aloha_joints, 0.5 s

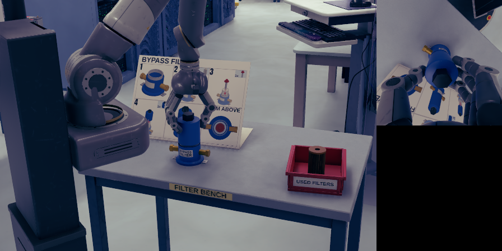R joints 13 38 48 123 -55 45 -104, 446 208 130, -3 1 -100, -92 39 3, 65, tips 0 -41 175, 30 38 177, 0 47 178, -30 34 177. Torso joints 859. Base. Camera -388 -1175 768, 48 80 -37, 85 -53 -3
[0.233, 0.662, 0.833, 2.144, -0.964, 0.794, -1.820, 0.43, 0.000, -0.041, 0.175, 0.030, 0.038, 0.177, 0.000, 0.047, 0.178, -0.030, 0.034, 0.177, 0.859, 0.000, 0.000, 0.000]

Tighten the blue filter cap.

[0.130, 0.583, 0.692, 2.174, -0.799, 0.680, -1.128, 0.32, 0.000, -0.009, 0.166, 0.030, 0.022, 0.174, 0.000, 0.020, 0.173, -0.030, 0.023, 0.174, 0.859, 0.000, 0.000, 0.001]
